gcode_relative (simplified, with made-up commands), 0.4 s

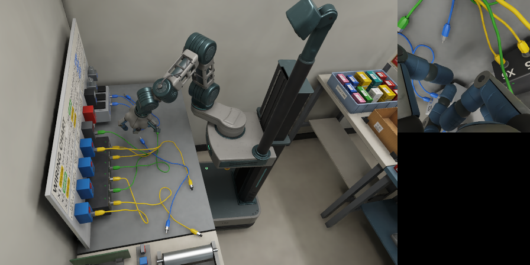R 529 36 969, 29 -24 -92, 95 14 27, 43, tips 0 -31 128, -24 0 98, 0 31 157, -30 0 158. Base. Camera 414 835 1916, -15 -62 -77, -99 12 10

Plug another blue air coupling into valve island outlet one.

G91 G1 X-28.8 Y-10.9 Z-58.9 A-0.8 B-1.2 C-13.7 S42.8
